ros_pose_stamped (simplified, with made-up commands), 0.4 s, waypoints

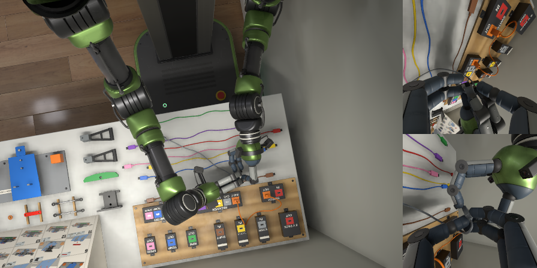R 514 94 126, -25 93 -28, -8 27 96, 0, tips 0 -9 127, 12 7 132, -12 -4 126. L 509 95 110, 59 -26 -76, 80 29 52, 20, tips 0 19 129, 12 -18 130, -12 -18 130. Base. Camera 461 -22 1401, -7 2 -100, 18 98 0
right_pose: {position: {x: 0.5142, y: 0.0939, z: 0.1260}, orientation: {x: 0.105, y: -0.794, z: -0.594, w: 0.076}}
right_gripper: {position: 0.0000}
right_thumb: {thumb_x: 0.0000, thumb_y: -0.0092, thumb_z: 0.1270}
right_index: {index_x: 0.0115, index_y: 0.0070, index_z: 0.1318}
right_middle: {middle_x: -0.0115, middle_y: -0.0041, middle_z: 0.1265}
left_pose: {position: {x: 0.5092, y: 0.0953, z: 0.1103}, orientation: {x: 0.587, y: 0.732, z: 0.088, w: 0.335}}
left_gripper: {position: 0.0200}
left_thumb: {thumb_x: 0.0000, thumb_y: 0.0193, thumb_z: 0.1289}
left_index: {index_x: 0.0115, index_y: -0.0178, index_z: 0.1302}
left_middle: {middle_x: -0.0115, middle_y: -0.0179, middle_z: 0.1303}
base: {forward: 0.0000, left: 0.0000, turn_left: 0.000}

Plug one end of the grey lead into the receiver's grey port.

right_pose: {position: {x: 0.5131, y: 0.0944, z: 0.1262}, orientation: {x: 0.167, y: -0.778, z: -0.597, w: 0.097}}
right_thumb: {thumb_x: 0.0000, thumb_y: 0.0011, thumb_z: 0.1205}
right_index: {index_x: 0.0115, index_y: -0.0067, index_z: 0.1236}
right_middle: {middle_x: -0.0115, middle_y: -0.0068, middle_z: 0.1246}
left_pose: {position: {x: 0.5109, y: 0.0946, z: 0.1091}, orientation: {x: 0.585, y: 0.718, z: 0.096, w: 0.365}}
left_gripper: {position: 0.0203}
left_thumb: {thumb_x: 0.0000, thumb_y: 0.0200, thumb_z: 0.1290}
left_index: {index_x: 0.0115, index_y: -0.0179, index_z: 0.1302}
left_middle: {middle_x: -0.0115, middle_y: -0.0183, middle_z: 0.1302}
base: {forward: 0.0002, left: 0.0001, turn_left: 0.000}
